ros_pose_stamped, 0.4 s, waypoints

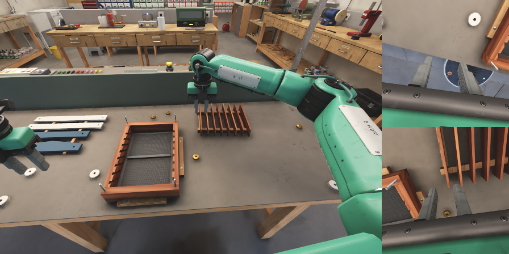R 677 -154 135, 0 -1 -100, -18 -98 1, 28. L 447 361 178, 0 -1 -100, 0 -100 1, 45. Base. Head -10 42. Camera 137 -13 542, 73 -13 -67, -17 -98 0
right_pose: {position: {x: 0.6775, y: -0.1537, z: 0.1350}, orientation: {x: 0.996, y: -0.092, z: 0.003, w: 0.004}}
right_gripper: {position: 0.0280}
left_pose: {position: {x: 0.4466, y: 0.3605, z: 0.1783}, orientation: {x: 1.000, y: 0.000, z: 0.000, w: 0.004}}
left_gripper: {position: 0.0450}
base: {forward: 0.0000, left: 0.0000, turn_left: 0.000}
head: {pan: -0.174, tilt: 0.734}

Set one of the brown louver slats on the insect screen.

right_pose: {position: {x: 0.6883, y: -0.1600, z: 0.0516}, orientation: {x: 0.996, y: -0.088, z: 0.003, w: 0.005}}
left_pose: {position: {x: 0.4468, y: 0.3606, z: 0.1783}, orientation: {x: 1.000, y: 0.000, z: 0.000, w: 0.004}}
base: {forward: 0.0000, left: 0.0001, turn_left: 0.000}
